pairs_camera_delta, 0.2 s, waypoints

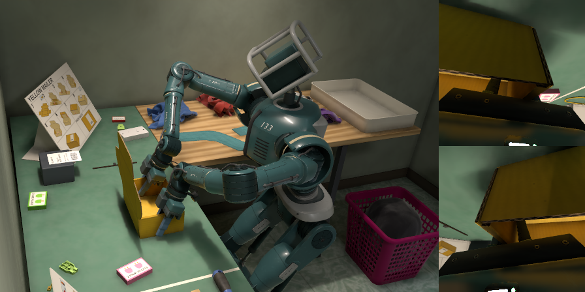R -281 156 1676, -55 74 38, 34 61 -71, 20. L -197 265 1508, -45 87 22, 39 41 -82, 38. Base. Camera 991, 9 -87 -48

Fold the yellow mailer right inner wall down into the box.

R: position x=-3 y=+9 z=+8 rotation rx=+2.3 ry=+1.0 rz=+0.8 grip=-5 | L: position x=-1 y=+9 z=+3 rotation rx=-0.8 ry=-0.3 rz=+0.0 | base forward=-1 left=+0 turn_left=+0.0
